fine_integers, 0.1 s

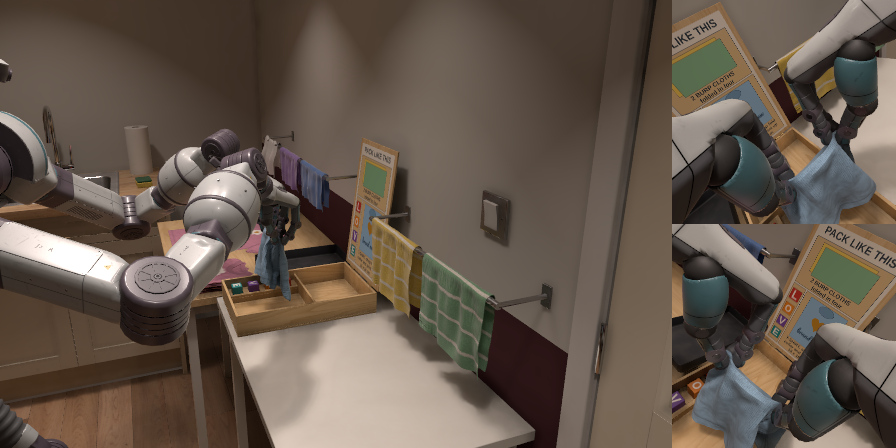R 725 192 1053, -5 16 -99, 84 54 5, 0, tips 22 45 153, 29 64 155, 5 62 154. L 701 285 1056, 4 -16 -99, -99 13 -6, 0, tips 20 -44 154, 26 -65 155, 6 -64 154. Base. Camera 693 -1215 1543, 12 94 -31, 99 -13 -1
72471,19166,105331,-14345,-26534,-1853,0,2173,4540,15307,2877,6392,15524,544,6187,15400,70059,28451,105647,20092,-22977,2268,0,2044,-4441,15365,2644,-6485,15528,613,-6412,15419,0,0,0

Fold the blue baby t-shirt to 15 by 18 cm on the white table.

72899,17819,107431,-14323,-26460,-1713,0,2490,7307,14196,2865,4157,14550,651,5320,14931,70398,27148,107747,20033,-22885,2187,0,2438,-7484,14182,2897,-4224,14557,674,-5461,14912,9,-5,2
